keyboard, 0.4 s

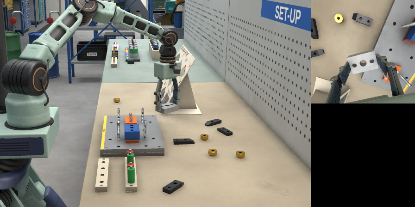R 53 515 1669, 1 100 1, -77 1 -64, 79. Base. Camera 630, 0 29 96, 100 -1 0

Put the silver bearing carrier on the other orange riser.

> a36 r21 w6 q17 x11
